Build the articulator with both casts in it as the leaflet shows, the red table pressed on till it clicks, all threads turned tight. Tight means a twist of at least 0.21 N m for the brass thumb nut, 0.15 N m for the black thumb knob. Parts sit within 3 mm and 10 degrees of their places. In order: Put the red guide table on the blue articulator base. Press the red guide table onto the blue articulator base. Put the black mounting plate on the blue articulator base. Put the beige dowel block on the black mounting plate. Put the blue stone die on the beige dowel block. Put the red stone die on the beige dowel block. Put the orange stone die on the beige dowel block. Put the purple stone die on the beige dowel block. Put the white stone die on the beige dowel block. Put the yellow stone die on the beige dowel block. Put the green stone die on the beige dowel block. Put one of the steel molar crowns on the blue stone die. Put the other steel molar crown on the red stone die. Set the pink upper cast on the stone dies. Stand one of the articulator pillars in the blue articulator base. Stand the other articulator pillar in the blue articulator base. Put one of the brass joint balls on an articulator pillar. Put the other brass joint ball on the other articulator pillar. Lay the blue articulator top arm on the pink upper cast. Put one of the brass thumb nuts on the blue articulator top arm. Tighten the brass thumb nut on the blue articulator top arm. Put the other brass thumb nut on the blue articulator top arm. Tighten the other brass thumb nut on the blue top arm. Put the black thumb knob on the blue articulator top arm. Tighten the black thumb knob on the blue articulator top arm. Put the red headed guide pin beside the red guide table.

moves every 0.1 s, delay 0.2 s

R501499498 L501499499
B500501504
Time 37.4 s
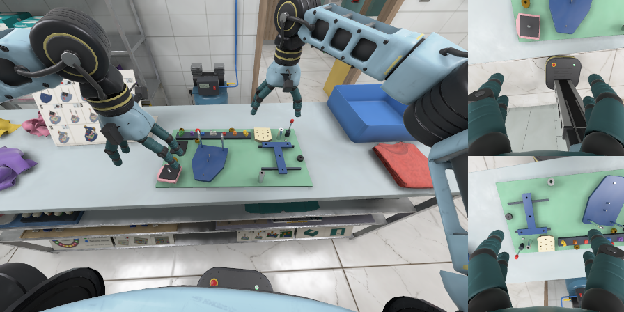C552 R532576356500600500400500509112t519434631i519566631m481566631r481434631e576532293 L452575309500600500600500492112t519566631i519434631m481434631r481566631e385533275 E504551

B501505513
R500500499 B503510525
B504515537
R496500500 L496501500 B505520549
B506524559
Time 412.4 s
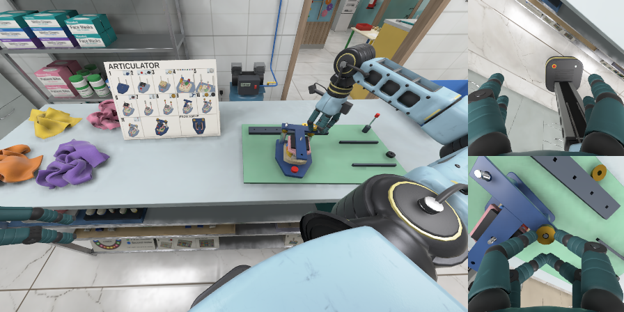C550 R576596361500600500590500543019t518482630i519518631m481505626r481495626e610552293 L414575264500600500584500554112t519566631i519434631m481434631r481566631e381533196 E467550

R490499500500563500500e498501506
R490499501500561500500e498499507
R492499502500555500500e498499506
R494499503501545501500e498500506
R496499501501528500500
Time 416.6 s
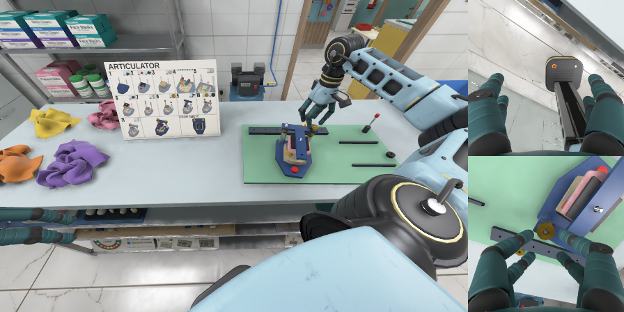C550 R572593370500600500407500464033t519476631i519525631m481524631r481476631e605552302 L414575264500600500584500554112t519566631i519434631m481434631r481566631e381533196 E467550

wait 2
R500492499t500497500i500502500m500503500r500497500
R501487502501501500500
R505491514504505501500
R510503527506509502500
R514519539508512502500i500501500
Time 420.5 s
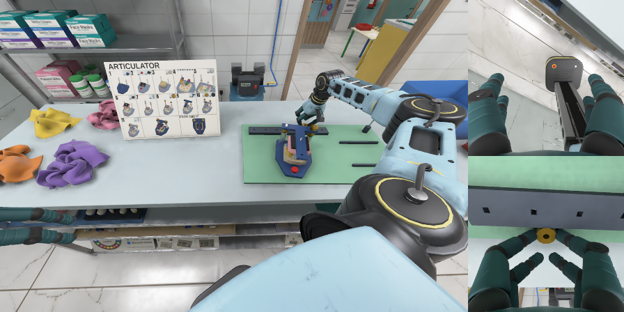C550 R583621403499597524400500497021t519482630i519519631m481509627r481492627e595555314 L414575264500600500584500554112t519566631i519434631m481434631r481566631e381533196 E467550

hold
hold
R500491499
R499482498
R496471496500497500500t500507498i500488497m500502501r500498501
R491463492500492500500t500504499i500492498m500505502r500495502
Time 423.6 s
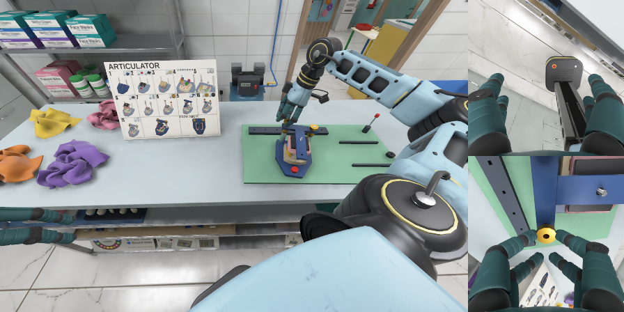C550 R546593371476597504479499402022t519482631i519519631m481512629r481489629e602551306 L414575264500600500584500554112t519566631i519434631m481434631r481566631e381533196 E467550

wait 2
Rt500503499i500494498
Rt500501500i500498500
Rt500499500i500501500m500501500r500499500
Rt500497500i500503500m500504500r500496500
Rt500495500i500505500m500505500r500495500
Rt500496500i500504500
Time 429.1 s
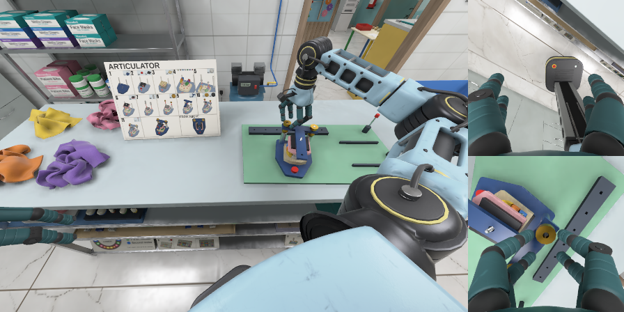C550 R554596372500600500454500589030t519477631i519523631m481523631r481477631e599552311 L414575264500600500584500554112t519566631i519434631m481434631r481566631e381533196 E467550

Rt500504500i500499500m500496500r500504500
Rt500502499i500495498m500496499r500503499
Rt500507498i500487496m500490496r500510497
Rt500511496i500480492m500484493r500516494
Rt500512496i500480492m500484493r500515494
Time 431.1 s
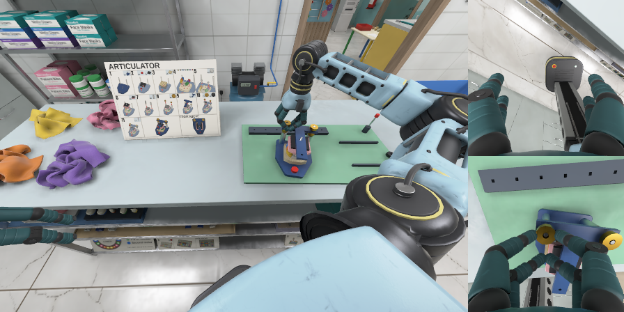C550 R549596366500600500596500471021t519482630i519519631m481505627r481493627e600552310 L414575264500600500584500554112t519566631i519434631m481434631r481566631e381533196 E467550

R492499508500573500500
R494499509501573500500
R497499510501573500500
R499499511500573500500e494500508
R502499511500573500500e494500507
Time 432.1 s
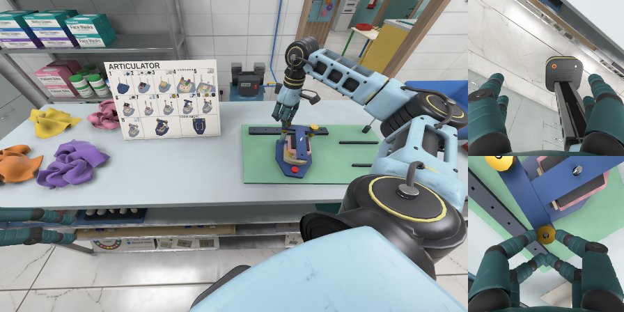C550 R547596374500600499421500438021t519482630i519519631m481505627r481493627e595554315 L414575264500600500584500554112t519566631i519434631m481434631r481566631e381533196 E467550

R512499500501572500500
R511499498500567500500
R509499497500558500500
R506499496500542500500
R503499497500524500500
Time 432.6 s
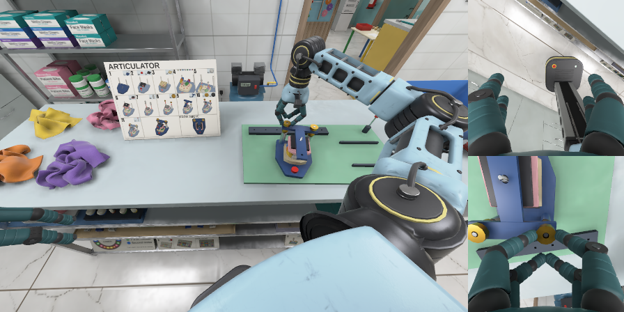C550 R552596375500600500407500535021t519482630i519519631m481505627r481493627e596553313 L414575264500600500584500554112t519566631i519434631m481434631r481566631e381533196 E467550

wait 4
Rt500506498i500489496m500497498r500503498
Rt500499500i500501500m500501500r500501500
Rt500498500i500502500m500502500r500498500
Rt500496500i500504500m500504500r500496500
Rt500496500i500504500m500504500r500495500
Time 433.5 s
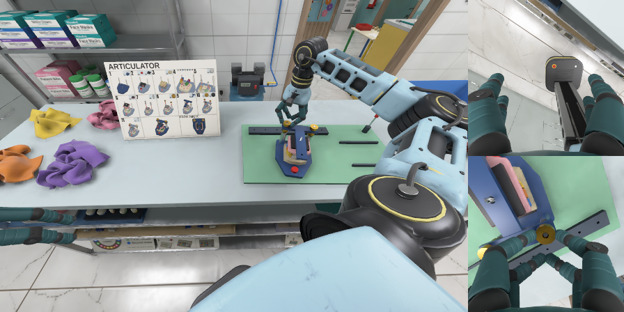C550 R553596374500600500416500554025t519479630i519520631m481507627r481492627e597553313 L414575264500600500584500554112t519566631i519434631m481434631r481566631e381533196 E467550

hold
Rt500500501m500510502r500492502
Rm500511503r500490503
R499499499500492500500t500500501m500511503r500490503
R497499500500478500500t500499500m500508503
R494499501500461500500r500495502
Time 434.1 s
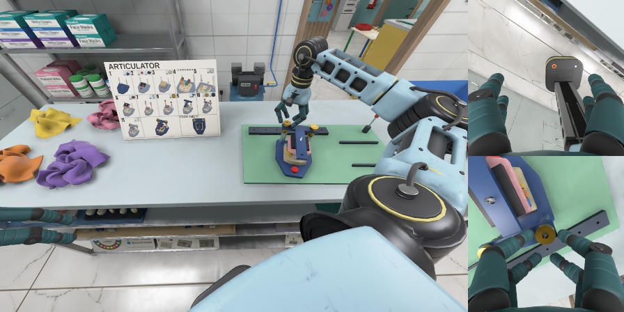C550 R553596374500600500416500554031t519477631i519524631m481517629r481482629e597553313 L414575264500600500584500554112t519566631i519434631m481434631r481566631e381533196 E467550

R491499501501445500500m500503501r500497501
R489499499501434500500
R489499497501429500500
R489499494500428499500
R490499492500427499500
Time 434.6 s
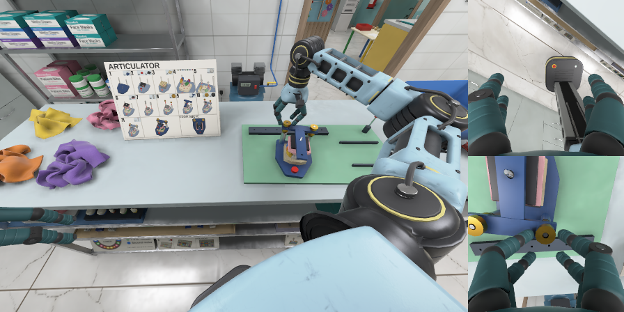C550 R549596375500600500401500487032t519476631i519524631m481523631r481476631e595554314 L414575264500600500584500554112t519566631i519434631m481434631r481566631e381533196 E467550

R492500491500427500500
R494500489500427500500
R496499488500427500500
R499499487500428500500
R501499487500428500500
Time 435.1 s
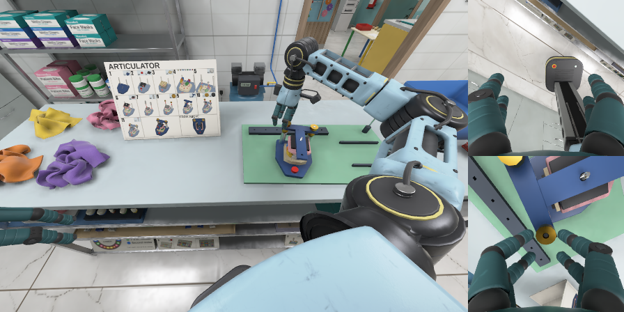C550 R546596372500600500466500406032t519476631i519524631m481524631r481476631e595554314 L414575264500600500584500554112t519566631i519434631m481434631r481566631e381533196 E467550

R504499488500427500500
R506499489500427500500
R508499490500427500500
R509500492500427500500
R510499495500427500500
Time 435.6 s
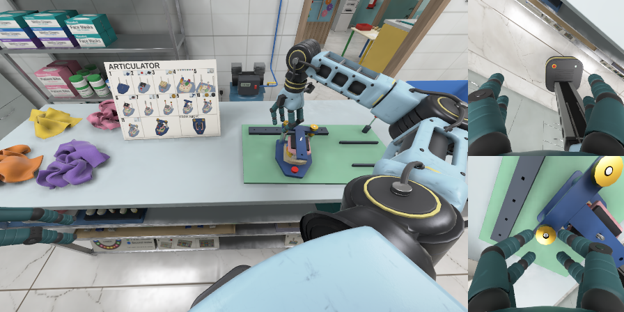C550 R547596367500600500568500426032t519476631i519524631m481524631r481476631e599553311 L414575264500600500584500554112t519566631i519434631m481434631r481566631e381533196 E467550

R511499497500427500500
R512499499500427500500
R511499502500427500500
R510499504500428500500
R509499506500428500500
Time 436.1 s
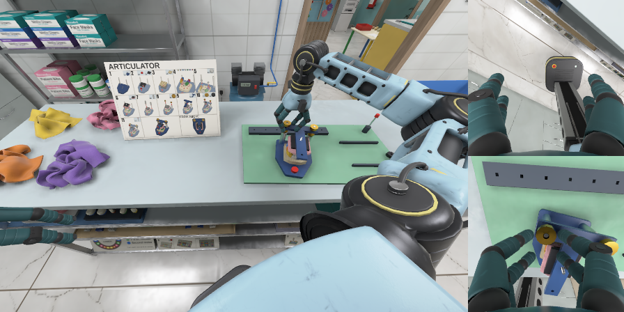C550 R551596366500600500597500526032t519476631i519524631m481524631r481476631e601551308 L414575264500600500584500554112t519566631i519434631m481434631r481566631e381533196 E467550

R508500508500427500500
R505500509500427500500
R503499510500427500500
R500499509500432500500
R499499508501442500500
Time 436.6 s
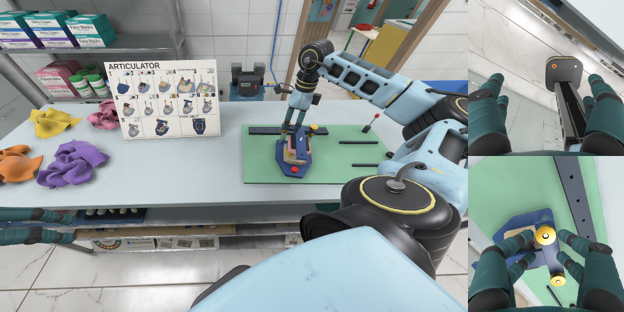C550 R555596369500600500522500598032t519476631i519524631m481524631r481476631e600552309 L414575264500600500584500554112t519566631i519434631m481434631r481566631e381533196 E467550

R498499505501458500500
R499499502501476500500
hold
R500500499
hold
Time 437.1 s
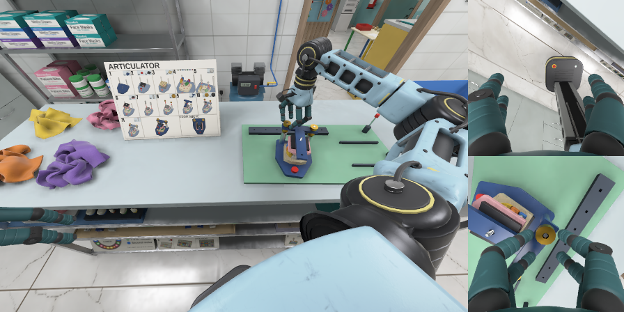C550 R554596372500600500455500589032t519476631i519524631m481524631r481476631e599553311 L414575264500600500584500554112t519566631i519434631m481434631r481566631e381533196 E467550

hold
R500499499t500505500i500495500m500495500r500505500
hold
Rt500505500i500495500
Rt500504500i500495500m500496500r500504500
Rt500505498i500493497m500494498r500506498
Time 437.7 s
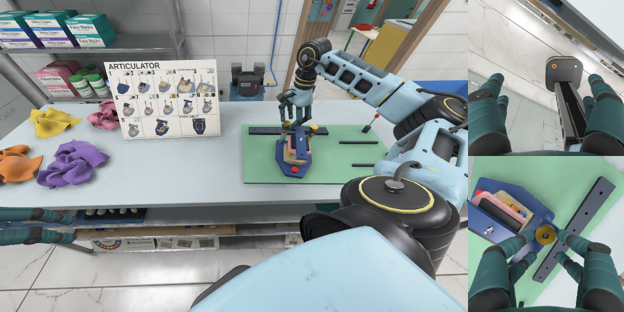C550 R554596372500600500454500589025t519479631i519520631m481520631r481480631e599553311 L414575264500600500584500554112t519566631i519434631m481434631r481566631e381533196 E467550

Rt500509496i500486494m500487495r500513495
R500499498500502500500t500513495i500480492m500483493r500517493
R501499497500515500500i500481492
R501499494500530500500t500513495i500481492
R501499491500548500500
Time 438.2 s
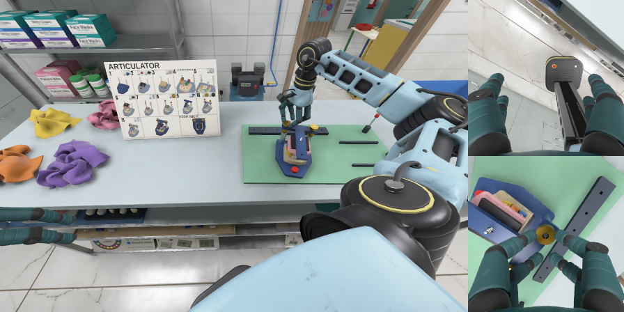C550 R554596372500600500456500590021t519481630i519518631m481507626r481493626e599553310 L414575264500600500584500554112t519566631i519434631m481434631r481566631e381533196 E467550

R500498489500561500500i500481493
R498498488500569500500t500513496
R496498488500572500500
R494499489500573500500
R492499490500573500500
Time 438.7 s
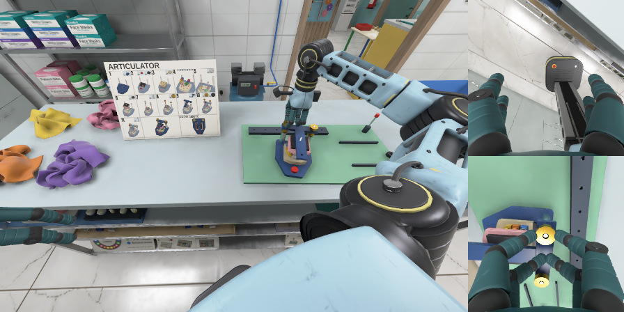C550 R554596369500600500533500594020t519482630i519518631m481506626r481494626e601551308 L414575264500600500584500554112t519566631i519434631m481434631r481566631e381533196 E467550

R490499492500573501500
R489499494500573501500
R488499497500573501500
R488499499500573500500
R489499502500573500500t500512496m500495498r500505498
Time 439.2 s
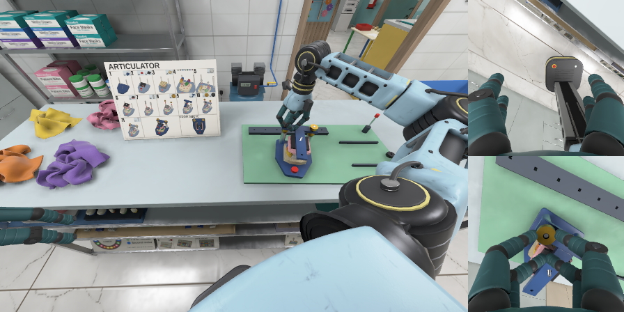C550 R551596366500600500599500515020t519482631i519518631m481506626r481494626e600552309 L414575264500600500584500554112t519566631i519434631m481434631r481566631e381533196 E467550

R490499504500573500500
R491499507500573500500t500511496i500482493m500496499r500504499
R493499508500573500500
R495499509500573500500t500510497m500497499r500503499
R497499510500573500500i500483494e492504509
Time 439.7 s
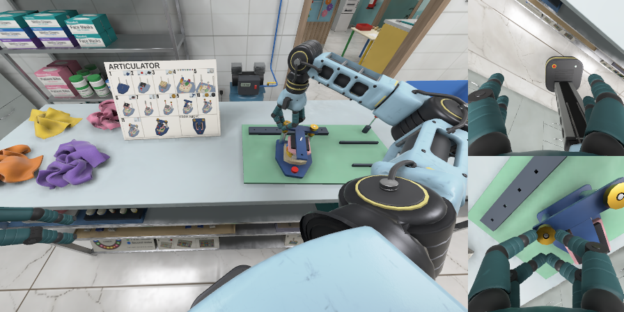C550 R546596368500600500559500419020t519482631i519519631m481506627r481494627e597554312 L414575264500600500584500554112t519566631i519434631m481434631r481566631e381533196 E467550

R500499510501573500500t500509497i500484494m500498499r500502499e493501507
R502499510501573499500i500485494m500499499r500501499e495501505
R505499509500573500500t500508497i500486495m500500499r500500499
R507499508500573500500i500487495m500501500r500499500
R509499506500573500500t500509497i500486495m500499500r500501500
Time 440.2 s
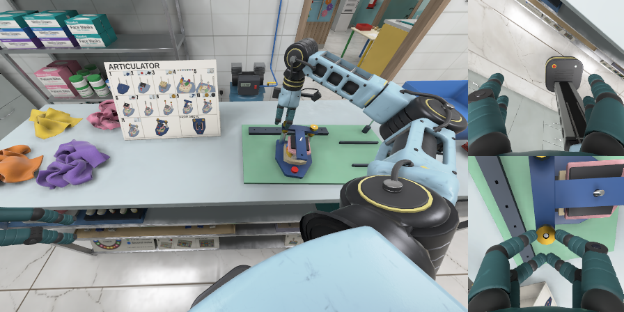C550 R546596372500600500455500411021t519482631i519519631m481507627r481493627e594556315 L414575264500600500584500554112t519566631i519434631m481434631r481566631e381533196 E467550

R510499504500573499500t500511496i500483493m500496498r500504498
R511499501500573499500t500512496i500481493m500494498r500506498
R511499499500571500500
R510499497501563500500
R508499497500551500500i499482493m500496498r500504498
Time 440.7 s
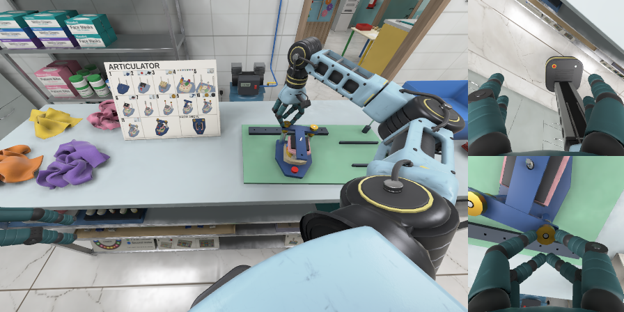C550 R550596375500600500400500499020t518482631i519518631m481506627r481494627e595555314 L414575264500600500584500554112t519566631i519434631m481434631r481566631e381533196 E467550

R505499497500533500500t500511496i499483493m500497498r500503498
Rt500510497i499484494m500498499r500502499
Ri499485494
Ri499484494
Ri499484494
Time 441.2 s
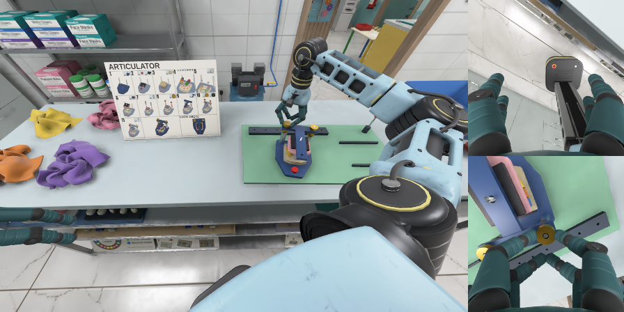C550 R553597374500600500416500554021t518481631i519518631m481506627r481493627e597554313 L414575264500600500584500554112t519566631i519434631m481434631r481566631e381533196 E467550

hold
Rt500505499i499492498m500499500r500501500
Rt500501500i500501500m500499500r500500499
Rt500498500i500502500m500502500r500498500
Rt500496500i500504500m500504500r500496500
Rt500494500i500505500m500510502r500490502
Rm500512503r500488503
Rt500499500i500502500m500512503r500489503
Rm500509502r500492502
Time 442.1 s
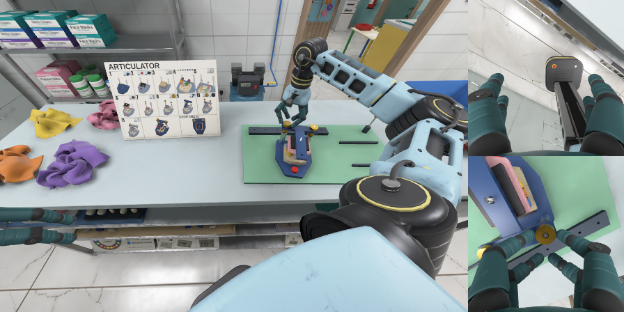C550 R553596374500600500416500554032t518475631i519524631m481514629r481485628e597555313 L414576264500600500584500554112t519566631i519434631m481434631r481566631e381533196 E467550

R499499499500492500500r500495502
R497499500500479500500r500496501
R493499501500461500500m500502501
R491499501500445500500
R489499499501434500500
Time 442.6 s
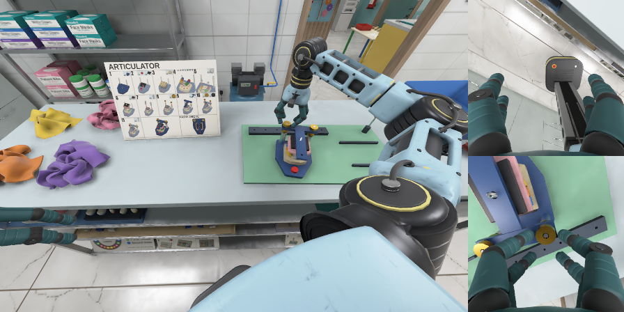C550 R552596375500600500406500535032t518476631i519524631m481523631r481477631e596555314 L414575264500600500584500554112t519566631i519434631m481434631r481566631e381533196 E467550

R489499497501429500500
R489499494501428500500
R490499492500427500500
R492499491500427500500
R494500489500427500500
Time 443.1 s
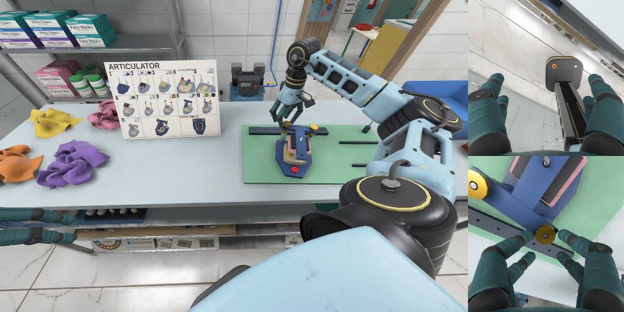C550 R547596374500600500422500438032t518476631i519524631m481524631r481476631e594556315 L414575264500600500584500554112t519566631i519434631m481434631r481566631e381533196 E467550

R496500488500427500500
R499499487500427500500
R501499488500427500500
R504499488500428500500
R506499489500428500500
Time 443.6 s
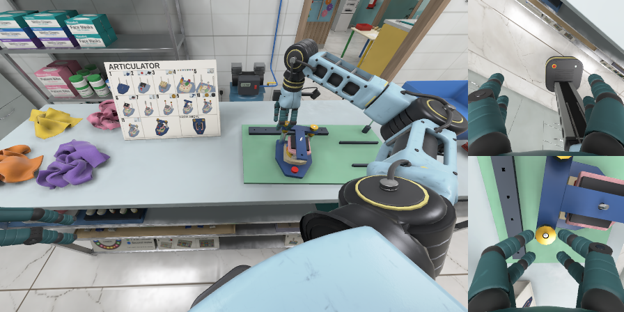C550 R545596369500600500520500402032t518476631i519524631m481524631r481476631e596555313 L414575264500600500584500554112t519566631i519434631m481434631r481566631e381533196 E467550

R508499490500427500500
R510499492500427500500
R510499494500427500500
R512499497500427500500
R512499499500427500500
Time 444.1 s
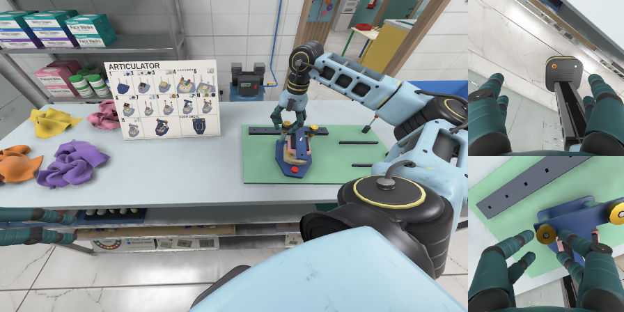C550 R549596366500600500596500472032t518476631i519524631m481524631r481476631e600552310 L414575264500600500584500554112t519566631i519434631m481434631r481566631e381533196 E467550

R511499502500427500500
R510500504500428500500
R509500506500428500500
R507499508500427500500
R505499509500427500500
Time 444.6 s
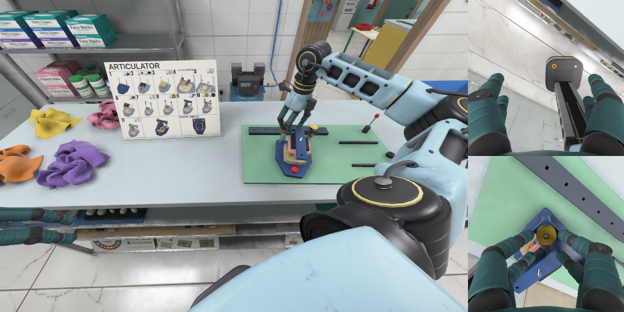C550 R553597367500600500569500572032t518476631i519524631m481524631r481476631e601551308 L414575264500600500584500554112t519566631i519434631m481434631r481566631e381533196 E467550

R503499510500427500500
R500500510500432500500
R499499508500442500500
R498499505500458500500
R499499502500476500500
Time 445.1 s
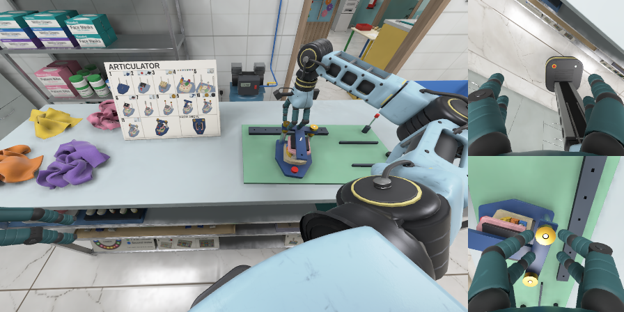C550 R555596372500600500474500597032t518476631i519524631m481524631r481476631e599553310 L414575264500600500584500554112t519566631i519434631m481434631r481566631e381533196 E467550

hold
hold
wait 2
Rt500505500i500494500m500494500r500505500
hold
Rt500505500
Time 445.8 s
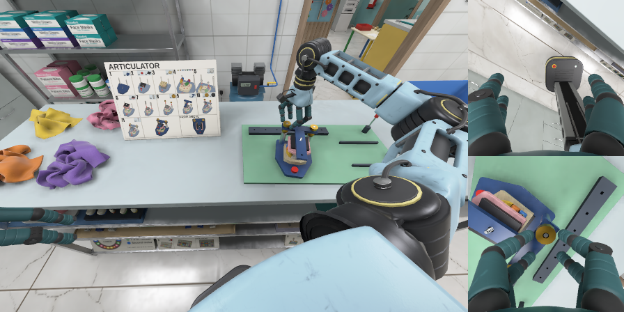C550 R554596372500600500454500589032t518476631i519524631m481524631r481476631e598554311 L414575264500600500584500554112t519566631i519434631m481434631r481566631e381533196 E467550

Rt500501500i500499500m500496500r500505500
Rt500505498i500492497m500493497r500506498
Rt500510497i500485495m500487495r500512496
Rt500514495i500479492m500482492r500517493
Ri500480492m500486494r500513494
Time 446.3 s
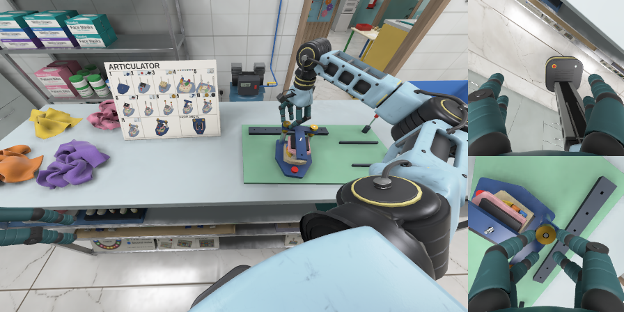C550 R554596372500600500454500589024t518480631i519520631m481515630r481484630e598554311 L414575264500600500584500554112t519566631i519434631m481434631r481566631e381533196 E467550

R500499497501508500500t500515495i500479492m500490496r500510496
R501499495501522500500t500514495m500494498r500506498
R501499493500539500500i500480492
R501499490500555500500t500513496i500481493m500495498r500505498
R499499488500566500500t501512496i500483493m500497498r500504498
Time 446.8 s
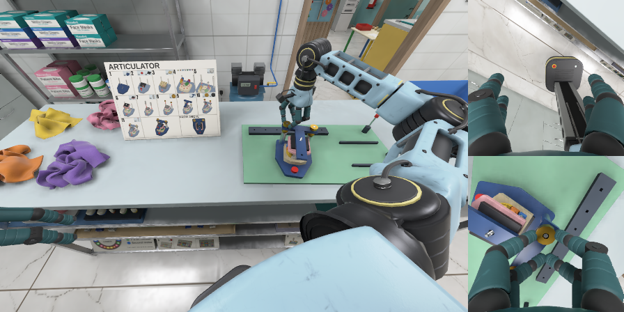C550 R554596372500600500468500595021t518481631i519518631m481505627r481493627e599553310 L414575264500600500584500554112t519566631i519434631m481434631r481566631e381533196 E467550

R497499488500571500500t501511497i500484494m500498499r500503499
R495499488500573500500t501510497i500485495r500502499
R493499489500573500500m500499500r500501500
R491499491500573500500t500509497i500486495
R490499494500573500500i500487495m500500501r500499500
